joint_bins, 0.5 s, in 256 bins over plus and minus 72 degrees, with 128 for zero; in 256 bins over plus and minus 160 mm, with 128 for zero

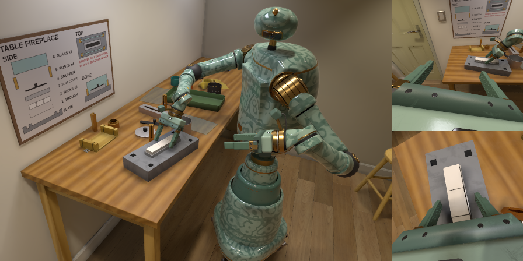R joints 79 8 -90 86 -148 70 21, 526 100 82, 39 38 -84, 70 -71 0, 78. L joints -34 38 73 130 -88 74 -74, 327 451 301, 87 -42 -26, -49 -82 -29, 110. Torso joints 340. Base. Camera 572 1169 761, -15 -85 -50, -99 14 6

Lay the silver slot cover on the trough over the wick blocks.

134 131 130 134 129 137 132 180 128 128 128 128 128 128 128 255 128 128 128 128
